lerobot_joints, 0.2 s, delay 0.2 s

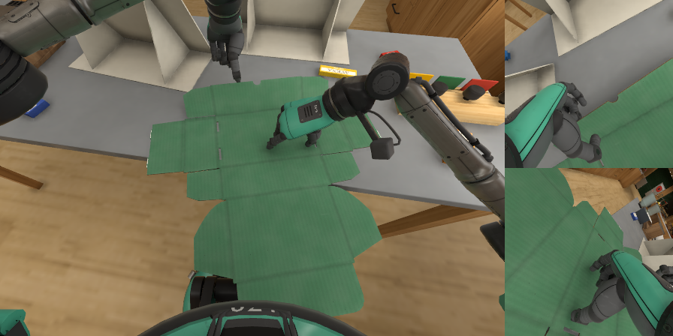R joints 45 44 -34 122 76 -79 -48, 448 -88 17, 21 2 -98, -11 99 -1, 54, tips 16 0 125, 13 94 126, 6 44 74, -10 41 66, -21 39 60. L joints 102 21 -82 76 71 -90 62, 605 39 79, -38 -4 -92, -91 -14 38, 37, tips 15 -11 112, 15 -82 114, 6 -43 75, -10 -40 66, -21 -39 60. Torso joints 138. Base. Head 0 47. Camera 189 0 393, 46 0 -89, 0 -100 0
{"right_j1.pos": 44.6, "right_j2.pos": 44.4, "right_j3.pos": -33.9, "right_j4.pos": 121.7, "right_j5.pos": 76.0, "right_j6.pos": -78.8, "right_j7.pos": -48.4, "right_grip.pos": 56, "right_thumb_x.pos": 15.6, "right_thumb_y.pos": 0.2, "right_thumb_z.pos": 124.7, "right_index_x.pos": 13.4, "right_index_y.pos": 94.4, "right_index_z.pos": 125.7, "right_middle_x.pos": 6.4, "right_middle_y.pos": 43.7, "right_middle_z.pos": 74.2, "right_ring_x.pos": -9.8, "right_ring_y.pos": 40.6, "right_ring_z.pos": 66.1, "right_little_x.pos": -21.1, "right_little_y.pos": 38.7, "right_little_z.pos": 59.8, "left_j1.pos": 101.9, "left_j2.pos": 20.7, "left_j3.pos": -81.8, "left_j4.pos": 76.1, "left_j5.pos": 71.5, "left_j6.pos": -90.0, "left_j7.pos": 62.2, "left_grip.pos": 38, "left_thumb_x.pos": 15.2, "left_thumb_y.pos": -11.2, "left_thumb_z.pos": 112.2, "left_index_x.pos": 14.8, "left_index_y.pos": -82.3, "left_index_z.pos": 113.7, "left_middle_x.pos": 6.0, "left_middle_y.pos": -43.2, "left_middle_z.pos": 74.7, "left_ring_x.pos": -10.1, "left_ring_y.pos": -40.0, "left_ring_z.pos": 66.3, "left_little_x.pos": -21.1, "left_little_y.pos": -39.0, "left_little_z.pos": 59.7, "t1.pos": 138.2, "forward.pos": 0.0, "left.pos": 0.0, "turn_left.pos": 0.0, "pan.pos": 0.1, "tilt.pos": 46.9}

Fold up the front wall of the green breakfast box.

{"right_j1.pos": 43.9, "right_j2.pos": 44.1, "right_j3.pos": -35.2, "right_j4.pos": 120.3, "right_j5.pos": 76.2, "right_j6.pos": -78.7, "right_j7.pos": -51.8, "right_grip.pos": 54, "right_thumb_x.pos": 19.4, "right_thumb_y.pos": 3.4, "right_thumb_z.pos": 125.0, "right_index_x.pos": 15.6, "right_index_y.pos": 94.7, "right_index_z.pos": 125.7, "right_middle_x.pos": 6.4, "right_middle_y.pos": 43.7, "right_middle_z.pos": 74.3, "right_ring_x.pos": -9.9, "right_ring_y.pos": 40.7, "right_ring_z.pos": 65.4, "right_little_x.pos": -21.2, "right_little_y.pos": 39.2, "right_little_z.pos": 59.4, "left_j1.pos": 97.9, "left_j2.pos": 17.8, "left_j3.pos": -83.5, "left_j4.pos": 75.3, "left_j5.pos": 67.0, "left_j6.pos": -85.3, "left_j7.pos": 66.4, "left_grip.pos": 38, "left_thumb_x.pos": 14.8, "left_thumb_y.pos": -10.9, "left_thumb_z.pos": 112.1, "left_index_x.pos": 15.5, "left_index_y.pos": -82.6, "left_index_z.pos": 113.1, "left_middle_x.pos": 5.7, "left_middle_y.pos": -43.6, "left_middle_z.pos": 74.9, "left_ring_x.pos": -10.1, "left_ring_y.pos": -40.0, "left_ring_z.pos": 66.4, "left_little_x.pos": -20.8, "left_little_y.pos": -39.0, "left_little_z.pos": 59.8, "t1.pos": 137.5, "forward.pos": -0.1, "left.pos": 0.1, "turn_left.pos": 0.0, "pan.pos": 0.2, "tilt.pos": 46.9}
